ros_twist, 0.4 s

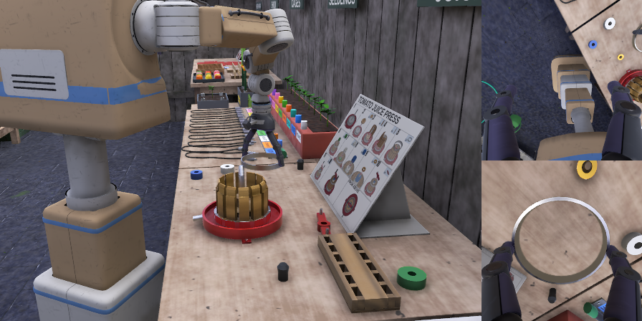R 456 -286 88, 0 0 -100, 26 97 0, 126, tips 0 -75 146, 0 71 147. L 397 104 421, 0 0 -100, 0 -100 0, 126, tips 0 75 146, 0 -74 147. Base. Camera -822 -819 533, 86 41 -31, 42 -91 -2

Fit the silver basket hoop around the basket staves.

right_twist: {linear: {x: 0.001, y: 0.004, z: 0.002}, angular: {x: 0.00, y: 0.00, z: 0.00}}
right_gripper: {position: 0.114}
right_thumb: {thumb_x: 0.000, thumb_y: 0.000, thumb_z: 0.000}
right_index: {index_x: 0.000, index_y: 0.000, index_z: 0.000}
left_twist: {linear: {x: -0.001, y: 0.004, z: 0.000}, angular: {x: 0.00, y: 0.00, z: 0.00}}
left_gripper: {position: 0.126}
left_thumb: {thumb_x: 0.000, thumb_y: 0.000, thumb_z: 0.000}
left_index: {index_x: 0.000, index_y: 0.000, index_z: 0.000}
cmd_vel: {linear: {x: -0.068, y: -0.100}, angular: {z: -0.239}}
